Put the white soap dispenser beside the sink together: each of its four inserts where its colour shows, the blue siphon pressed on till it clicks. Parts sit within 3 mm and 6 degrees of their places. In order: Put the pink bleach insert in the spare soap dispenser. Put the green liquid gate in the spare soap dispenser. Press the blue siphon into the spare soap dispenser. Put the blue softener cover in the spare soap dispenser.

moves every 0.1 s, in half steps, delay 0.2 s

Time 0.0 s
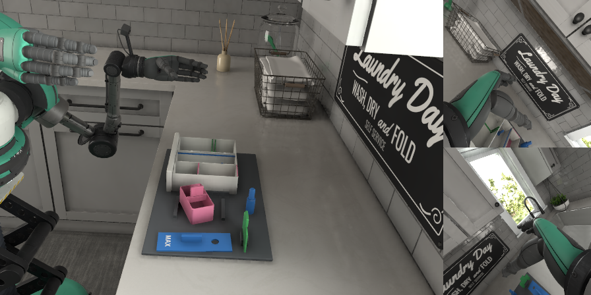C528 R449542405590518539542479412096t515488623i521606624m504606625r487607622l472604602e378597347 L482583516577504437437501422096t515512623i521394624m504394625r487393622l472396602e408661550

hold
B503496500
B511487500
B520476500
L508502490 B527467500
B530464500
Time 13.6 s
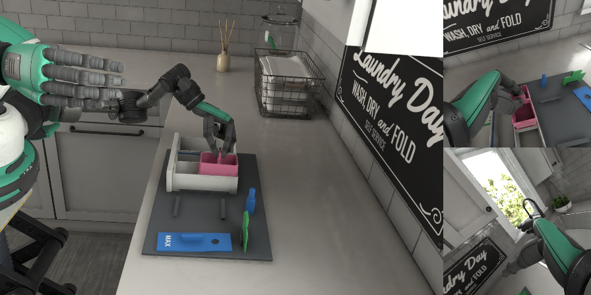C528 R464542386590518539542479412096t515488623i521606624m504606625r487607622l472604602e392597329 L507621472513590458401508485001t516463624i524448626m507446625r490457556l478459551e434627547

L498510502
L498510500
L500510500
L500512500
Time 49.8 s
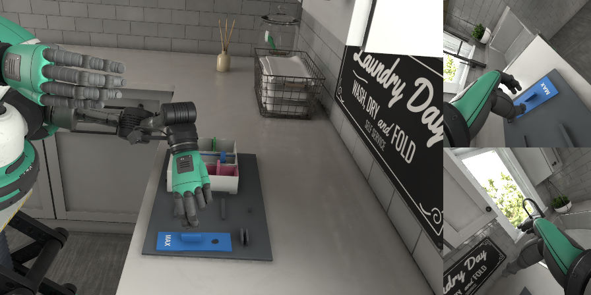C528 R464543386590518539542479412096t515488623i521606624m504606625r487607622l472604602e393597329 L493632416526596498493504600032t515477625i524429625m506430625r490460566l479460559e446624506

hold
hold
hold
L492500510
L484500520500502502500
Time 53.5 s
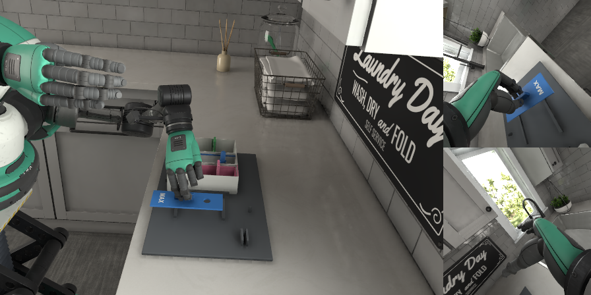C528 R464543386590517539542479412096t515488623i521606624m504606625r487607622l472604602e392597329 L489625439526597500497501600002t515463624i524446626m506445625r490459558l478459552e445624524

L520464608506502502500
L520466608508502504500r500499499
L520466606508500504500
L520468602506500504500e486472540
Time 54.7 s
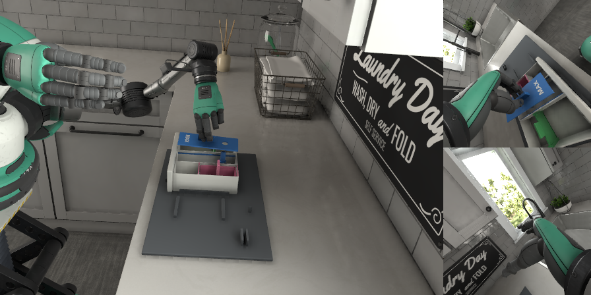C528 R464543386590518539542479412096t515488623i521606624m504606625r487607622l472604602e393598329 L498617486522597509499491600002t515463624i524446626m506445625r490458556l478458551e438619543

hold
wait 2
L498498498
hold
hold
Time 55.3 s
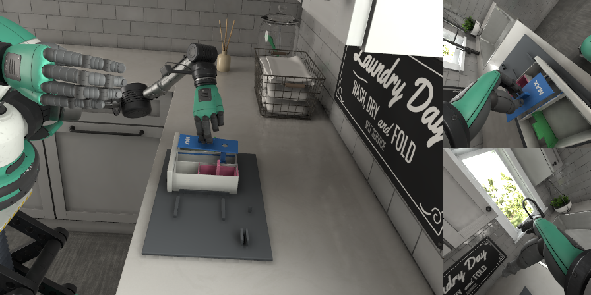C528 R464543386590518539542479412096t515488623i521606624m504606625r487607622l472604602e393598329 L498618486522597509499491600002t515463624i524446626m506445625r490458556l478458551e438619543

hold
L500502500
L498506502500498500500
L498508502500496500500
L498508502498494498500
L498510502
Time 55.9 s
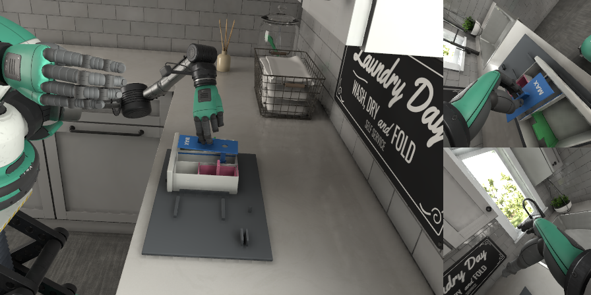C528 R464543386590518539542479412096t515488623i521606624m504606625r487607622l472604602e393598329 L498618486522597509498491600002t515463624i524446626m506445625r490458556l478458551e438620544

L498510502500498500500
L498510500
L500512500
L500512500
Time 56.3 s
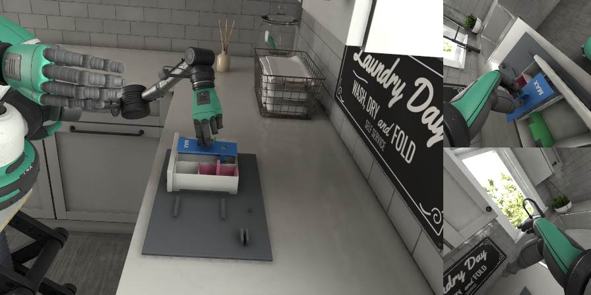C528 R464543386590518539542479412096t515488623i521606624m504606625r487607622l472604602e393598329 L497621486522597509496491600002t515463624i524446626m506445625r490458556l478458551e437622545

L498510500
L498510502
L498510502
L498510502
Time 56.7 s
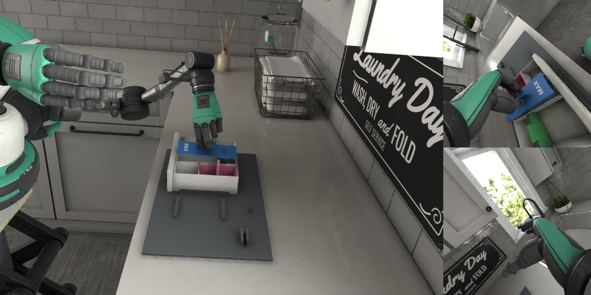C528 R464543386590518539542479412096t515488623i521606624m504606625r487607622l472604602e393598329 L497623486522597509495491600002t515463624i524446626m506445625r490458556l478458551e436623546

L498510502
L498510502
L500510500
L500508500
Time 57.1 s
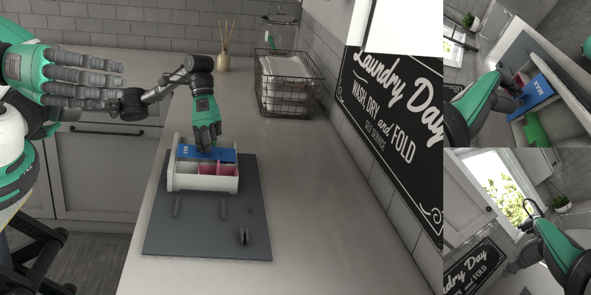C528 R464543386590518539542479412096t515488623i521606624m504606625r487607622l472604602e393598329 L497626487522597509496491600002t515463624i524446626m506445625r490458556l478458551e435625547

L500506500
L500504500
L502502500
L502504500500500496500
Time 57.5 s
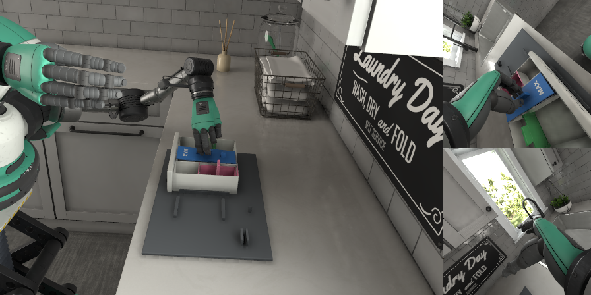C528 R464543386590518539542479412096t515488623i521606624m504606625r487607622l472604602e393598329 L497627487522597509496491600002t514463624i524446626m506445625r490458556l478458551e435625547

L500504500500500494500
L498504498500500494500
L498502496
L498502498494500498500
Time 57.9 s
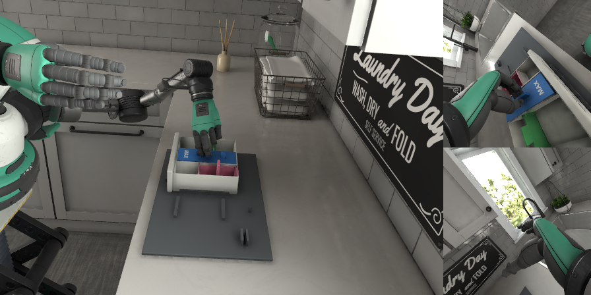C528 R464543386590517539542479412096t515488623i521606624m504606625r487607622l472604602e393598329 L497628487525596509495491600002t515463624i524446626m506445625r490458556l478458551e434626548

L498504504482500498500
L498506508478500500500
L498506506
L500504502
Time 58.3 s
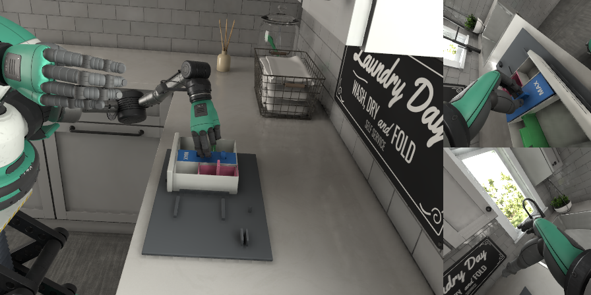C528 R464543386590518539542479412096t515488623i521606624m504606625r487607622l472604602e393598329 L497629486526596502495499600002t514463624i524446626m506445625r490458556l478458551e431630550

L500504500500500500500
hold
hold
L500502500t503483494i497509497m500508496
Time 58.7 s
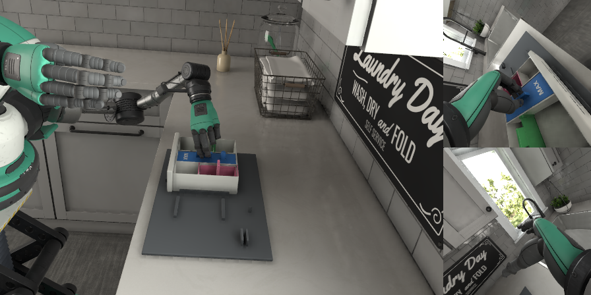C528 R464543386590517539542479412096t515488623i521606624m504606625r487607622l472604602e392597329 L497629487526597498495503600002t514463624i524446626m506445625r490458556l478458551e431630551

L500500500t501494498i499503499m500503499
Lt500501500i500499500m500499500
Lt500501500i501499500
Lt500501500i500498500m500498500
Lt500502500i500498500m500498500
Lt500505500i500493500m500494500r500501501l500501501
Lt501510500i500488500m500489500r500503503
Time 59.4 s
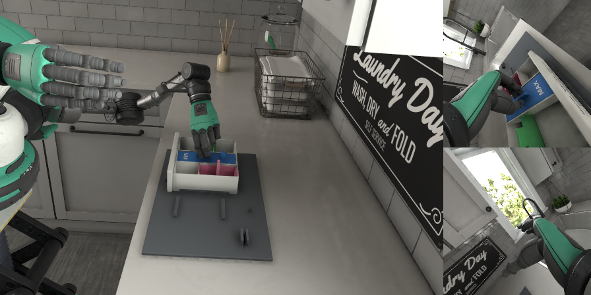C528 R464543386590518539542479412096t515488623i521606624m504606625r487607622l472604602e393598329 L497629487526597498495503600008t514466625i524443626m506443625r490458556l478458551e431630551

L500494500t501514500i500485500m500485500r500501506l500501504
L500486500t501516500i500483500m500483500r500501505l501501504
L498474502500498500500t500517500i500483500m500483500l501501506
L492460510500494500500t500516500i500484500m500484500r500500502
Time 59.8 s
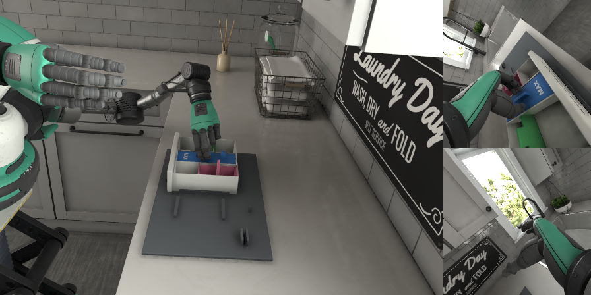C528 R464543386590518539542479412096t515488623i521606624m504606625r487607622l472604602e393598329 L497628487526597498495503600038t515480625i524427626m506427625r490460561l478460554e431630550

L486446520500488500500r500500502l500501504
L476440534500480500500r500500502l500500502
L468438546500472500500r500500502l500500501
L464440552500466500500r500500502e472470540
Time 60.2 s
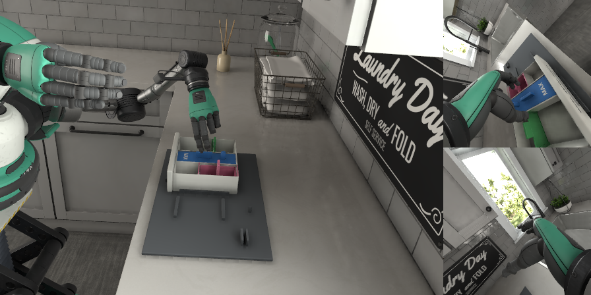C528 R464543386590517539542479412096t515488623i521606624m504606625r487607622l472604602e393597329 L494618491526597501487503599069t515495625i524412626m506411625r490460564l478461559e431625552

L464444554502466500500
L468448548502470500500
L474458540500476500500
L482470528500484500500
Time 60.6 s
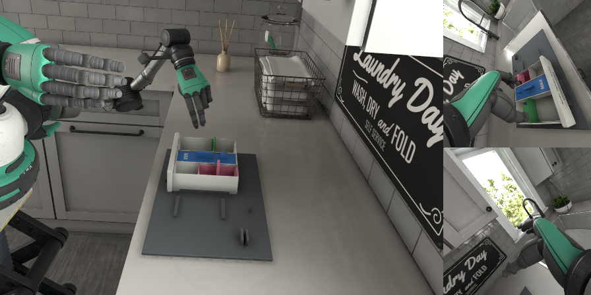C528 R464542386590517539542479412096t515488623i521606624m504606625r487607622l472604602e392597329 L487606502526596507464503593070t515496625i524411626m506411625r490460566l478461559e425620560

L490482516500490500500
hold
L498498502
hold
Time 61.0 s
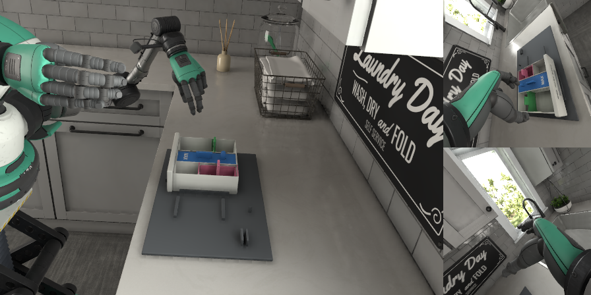C528 R464543386590518539542479412096t515488623i521606624m504606625r487607622l472604602e392597329 L484602506525596509456503590070t515496625i524411626m506411625r490460566l478461559e423618562

hold
hold
hold
hold
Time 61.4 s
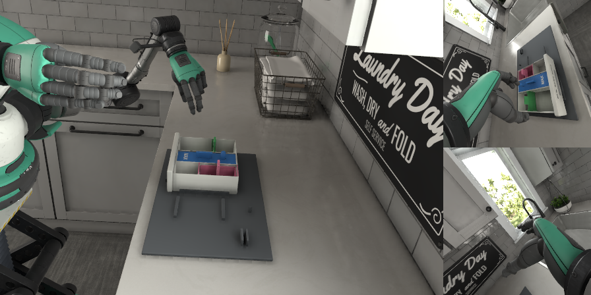C528 R464543386590518539542479412096t515488623i521606624m504606625r487607622l472604602e392597329 L484602506525596509456503590070t515496625i524411626m506411625r490460566l478461559e423618562

hold
hold
hold
hold
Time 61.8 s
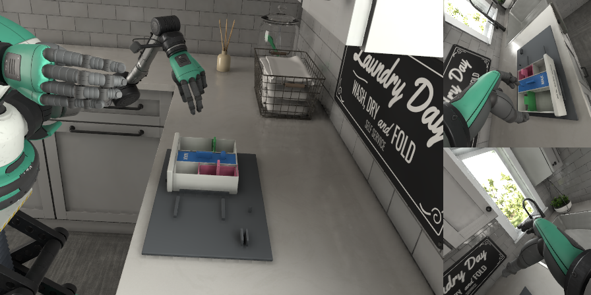C528 R464543386590518539542479412096t515488623i521606624m504606625r487607622l472604602e392597329 L484602506525596509456503590070t515496625i524411626m506411625r490460566l478461559e423618562

done
